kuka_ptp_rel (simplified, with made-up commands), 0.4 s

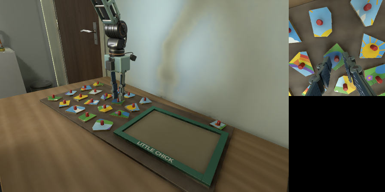R joints -12 55 1 90 -2 36 7, 562 127 769, 0 0 -100, 14 -99 0, 28. Torso joints 358. Base. Camera 168 -403 1061, 67 62 -41, 69 -72 4

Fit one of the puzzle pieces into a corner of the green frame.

PTP_REL {A1 -0.03, A2 0.47, A3 -0.06, A4 0.24, A5 -0.04, A6 -1.10, A7 0.01}
GRIP(0.0)
